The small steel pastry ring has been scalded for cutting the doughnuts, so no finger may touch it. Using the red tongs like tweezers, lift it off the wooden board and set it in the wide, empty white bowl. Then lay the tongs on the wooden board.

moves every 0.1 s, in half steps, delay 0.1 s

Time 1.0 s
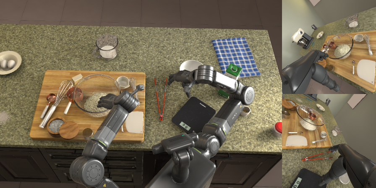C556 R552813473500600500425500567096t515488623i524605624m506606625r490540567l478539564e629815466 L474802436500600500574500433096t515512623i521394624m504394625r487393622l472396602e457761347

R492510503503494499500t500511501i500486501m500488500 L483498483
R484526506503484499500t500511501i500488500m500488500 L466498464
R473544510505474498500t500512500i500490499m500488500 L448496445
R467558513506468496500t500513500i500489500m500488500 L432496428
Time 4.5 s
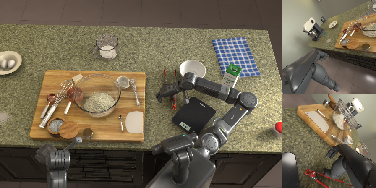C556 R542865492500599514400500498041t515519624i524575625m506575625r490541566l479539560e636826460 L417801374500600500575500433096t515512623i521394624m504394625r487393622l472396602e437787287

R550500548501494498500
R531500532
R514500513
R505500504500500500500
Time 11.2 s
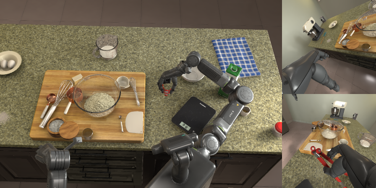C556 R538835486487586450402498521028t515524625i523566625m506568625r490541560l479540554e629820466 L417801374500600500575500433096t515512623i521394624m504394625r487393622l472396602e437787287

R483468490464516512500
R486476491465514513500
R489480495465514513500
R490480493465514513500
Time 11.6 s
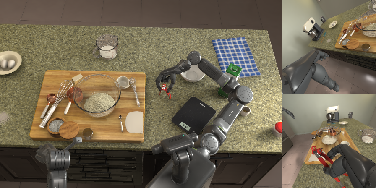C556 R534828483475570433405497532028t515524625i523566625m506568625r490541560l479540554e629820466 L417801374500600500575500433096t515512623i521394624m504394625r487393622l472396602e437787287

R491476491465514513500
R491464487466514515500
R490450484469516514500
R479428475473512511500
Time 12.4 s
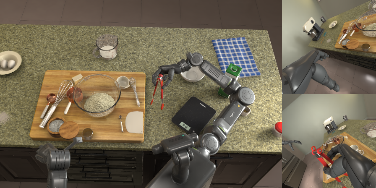C556 R526807475456536418412499547028t515524625i523566625m506568625r490541560l479540554e630821466 L417800374500600500575500433096t515512623i521394624m504394625r487393622l472396602e437787287

R405470444498496499500e444454534 Le503494499
R398482444500494500500
R398490445500494500500
R398492445500496500500
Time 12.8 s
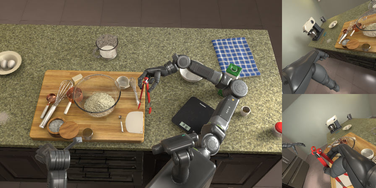C556 R507800464459534416410500544028t514524625i523566625m506568625r490541560l479540554e619812472 L417801374500600500575500433096t515512623i521394624m504394625r487393622l472396602e437786287

R396492444500496500500t502506499i500498500l500500499
R398492445500496500500e409478528
R398492448500496500500e401490527
R401492452500496500500
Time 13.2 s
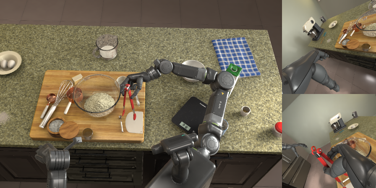C556 R487799453462534414409500541028t515524625i523566626m506568625r490541560l479540554e603806478 L416801374500600500575500433096t515512623i521394624m504394625r487393622l472396602e437786287

R402490454499496502500
R407494459
R410496462500498500500e404492502
R411496467500498500500
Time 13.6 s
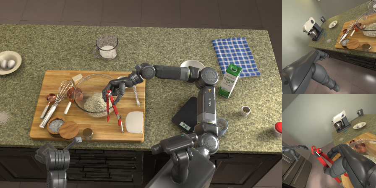C556 R467798444465534413407500538028t515524625i523566626m506568625r490541560l479540554e583803481 L416801374500600500575500433096t515512623i521394624m504394625r487393622l472396602e437787287

R412496470
R413496473
R420496473500500500500
R439496480
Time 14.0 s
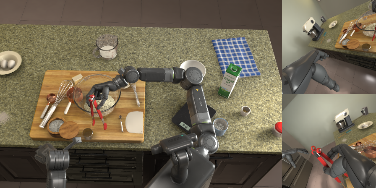C556 R449798438466534412407500536028t515524625i523566626m506568625r490541560l479540554e564802480 L416801374500600500575500433096t515512623i521394624m504394625r487393622l472396602e437787287

R461498488
R482498496501500503500
hold
R504496500
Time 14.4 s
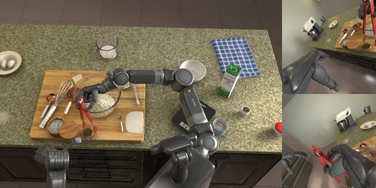C556 R439798435466534412407500536028t515524625i523566626m506568625r490541560l479540554e554802477 L416801374500600500575500433096t515512623i521394624m504394625r487393622l472396602e437787287

hold
hold
hold
hold
R506496501
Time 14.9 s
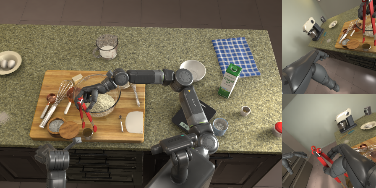C556 R439798435466534412407500536028t515524625i523566626m506568625r490541560l479540554e554802477 L416801374500600500575500433096t515512623i521394624m504394625r487393622l472396602e437787287

R508496502
hold
hold
hold
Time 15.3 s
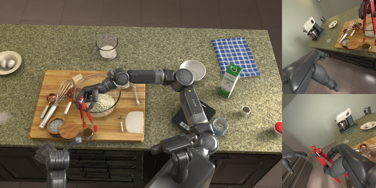C556 R440798435466534412407500536028t515524625i523566626m506568625r490541560l479540554e555802477 L416801374500600500575500433096t515512623i521394624m504394625r487393622l472396602e437787287

R505508494500498500500
R505520489500496500500t500509498i500496499m500497499r500501499e497506501
R505536489r500501498l500501499
R504544495t500510498i500495499m500496499
R505544498m500495499r500501498l500501498
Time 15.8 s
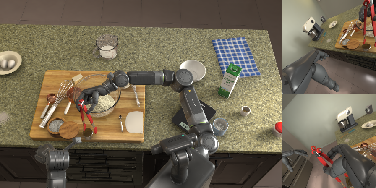C556 R440801433468534412406500534027t515525624i524566626m506568625r490542559l479541553e555803478 L416801374500600500575500433096t515512623i521394624m504394625r487393622l472396602e437787287

R504534500
R503526499
R503524499
R503524499
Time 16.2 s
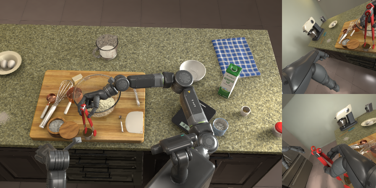C556 R440809433468534412406500534024t514526624i524565625m506566625r490543557l478542552e555808479 L416801374500600500575500433096t515512623i521394624m504394625r487393622l472396602e437787287

R503520499t502507499r499500499
R502512501
hold
R504498500
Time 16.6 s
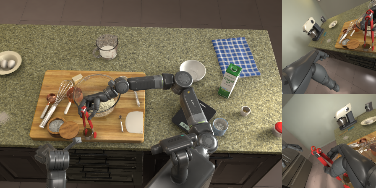C556 R440814433468534412406500534024t515526624i524565625m506566625r490543557l478542551e556810479 L416801374500600500575500433096t515512623i521394624m504394625r487393622l472396602e437787287

hold
hold
Rt502514496i499493498m499494498r500500501
Rt503523492i498489496m499490496
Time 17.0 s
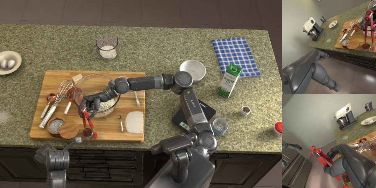C556 R440814433468534412406500534024t515526625i524565625m506566625r490543556l478542551e556810480 L416801374500600500575500433096t515512623i521394624m504394625r487393622l472396602e437787287

Rt504526491i498487495m499488495
Ri498487495m500489495r500501499
Rt503518494i498488496m500491497
Rt503519493i498488496m500491497
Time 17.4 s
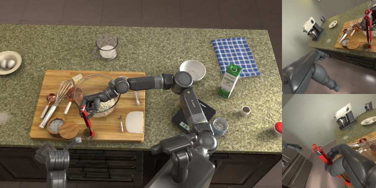C556 R440814433468534412406500534012t515534622i523561624m506561623r490543557l478542551e556810479 L416801374500600500575500433096t515512623i521394624m504394625r487393622l472396602e437787287

Rt503520493i498488496
R502496501t503521492i499487496m500491496
R502490501
R503484499
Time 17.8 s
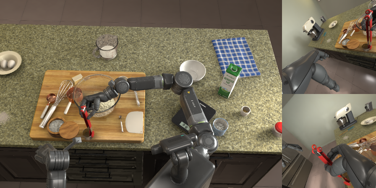C556 R440814433468534412406500534012t515533623i523560624m506560623r490543556l478542551e556810479 L416801374500600500575500433096t515512623i521394624m504394625r487393622l472396602e437787287

R503476499
R504472500
R504462500e500476496
R504456500e496474494
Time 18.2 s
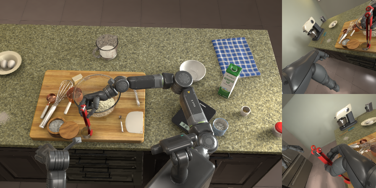C556 R440810433468534412406500534012t515533623i524559624m507560623r490543556l478542551e555809479 L416801374500600500575500433096t515512623i521394624m504394625r487393622l472396602e437787287

R503460499e495474496
R503468499
R503484499
hold
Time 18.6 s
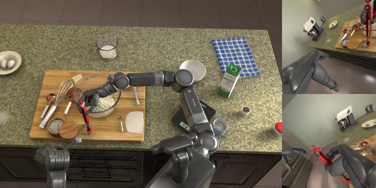C556 R440803433468534412406500534012t515533623i524559624m507560623r490543556l478542551e555804478 L416801374500600500575500433096t515512623i521394624m504394625r487393622l472396602e437787287

hold
hold
hold
Rt504522492
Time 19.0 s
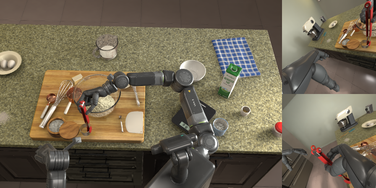C556 R440803433468534412406500534012t515533623i524559624m507560623r490543556l478542551e555803478 L416801374500600500575500433096t515512623i521394624m504394625r487393622l472396602e437787287

hold
R510496502
R522496504
R548494505500502500500
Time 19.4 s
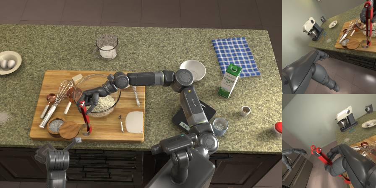C556 R440803433468534412406500534012t515533623i524559625m507560623r490543556l478542551e555803478 L416801374500600500575500433096t515512623i521394624m504394625r487393622l472396602e437787287

R578490508500506500500
R604488513500508500500
R617488519497512501500
R620490527497516501500e632494500
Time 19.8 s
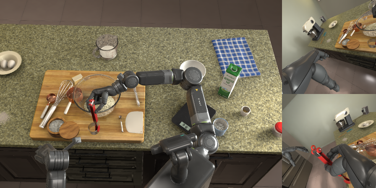C556 R453801435465534413407500538012t515533623i524559625m507560623r490543556l478542551e569802481 L416801374500600500575500433096t515512623i521394624m504394625r487393622l472396602e437787287

R619492538500522500500e638490488
R611492545500528500500
R601494554500534500500
R587496559500538500500
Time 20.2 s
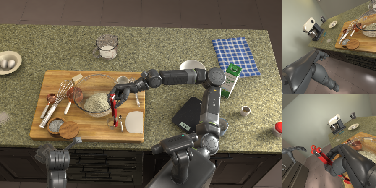C556 R476800442452533419414500551012t515533623i524559625m507560623r490543556l478542551e596801479 L416800374500600500575500433096t515512623i521394624m504394625r487393622l472396602e437786287

R578496561500540500500
R570498557501540498500
R567498556501540498500
R565498555500542500500
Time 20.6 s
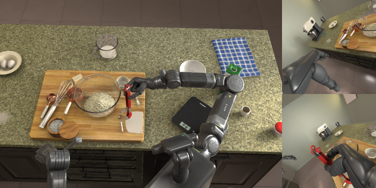C556 R491800455432533435431500572012t515533623i524559625m507560623r490543556l478542551e617806473 L417801374500600500575500433096t515512623i521394624m504394625r487393622l472396602e437787287

R563498554500542500500
R562498551500542500500
R560496550500540500500
R559498550500540500500
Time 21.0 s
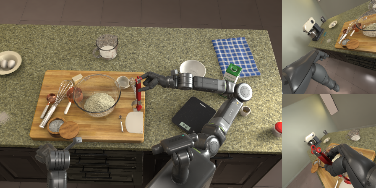C556 R504800466416533457454500589012t515533623i524559625m507560623r490543556l478542551e627816467 L417801374500600500575500433096t515512623i521394624m504394625r487393622l472396602e437787287

R559498550501540498500
R558498547501542498500
R558498547500542500500e511530485
R557498549500542500500e510528489
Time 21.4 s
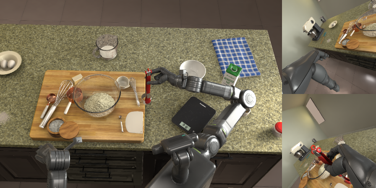C556 R515800477407533482481500598012t515533623i524559625m507560623r490543556l478542551e633823463 L417800374500600500575500433096t515512623i521394624m504394625r487393622l472396602e437786287

R556500550500540500500
R554496550500540500500
R555500548500542500500
R555498548500542500500
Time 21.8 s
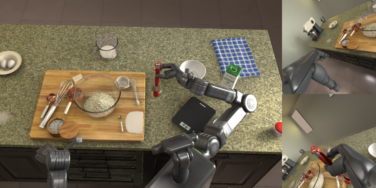C556 R527800488406533508509500600012t515533623i524559625m507560623r490543556l478542551e635828461 L417800374500600500575500433096t515512623i521394624m504394625r487393622l472396602e437787287

R554498550501542498500
R555498552499542497500
R555498552500542500500
R557498553500542500500
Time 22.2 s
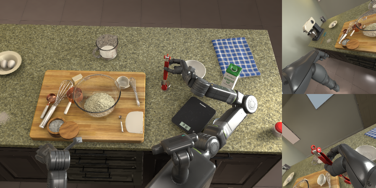C556 R538800499412533535537500593012t515533623i524559625m507560623r490543556l478542551e636828460 L417800374500600500575500433096t515512623i521394624m504394625r487393622l472396602e437787287

R559498554500542500500
R560498557500540500500
R561498559500540500500
R561500559500540500500
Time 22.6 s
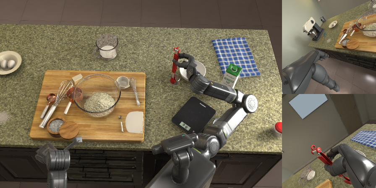C556 R551800511425533558561500579012t515533623i524559625m507560623r490543556l478542551e636828460 L417800374500600500575500433096t515512623i521394624m504394625r487393622l472396602e437787287

R559500558500536500500
R556500555501530498500
R554502554501526498500t505522492i497487495m499491497
R552504553500522500500
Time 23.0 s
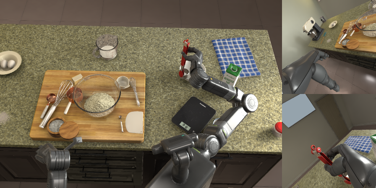C556 R563800523442533574579500562012t515533623i524559625m507560623r490543556l478542551e636827460 L417800374500600500575500433096t515512623i521394624m504394625r487393622l472396602e437787287

R553508551500518500500
R547506546500514500500e503516495
R537506535500512500500
R521500521
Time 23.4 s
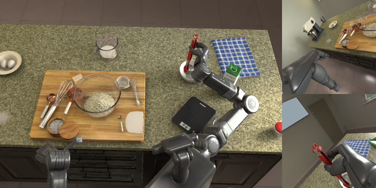C556 R574802534452534581586500551012t517533624i523560625m506559624r490543556l478542551e637829459 L417800374500600500575500433096t515512623i521394624m504394625r487393622l472396602e437787287

R507500508
hold
hold
Rt503523491m499493497
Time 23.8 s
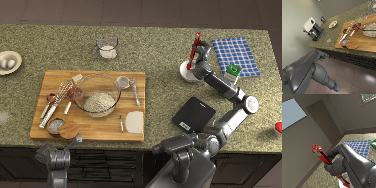C556 R577802537454533582587500549012t517533624i523560625m506559624r490543556l478542551e637830459 L417800374500600500575500433096t515512623i521394624m504394625r487393622l472396602e437787287

hold
R496498498
R493498497
hold
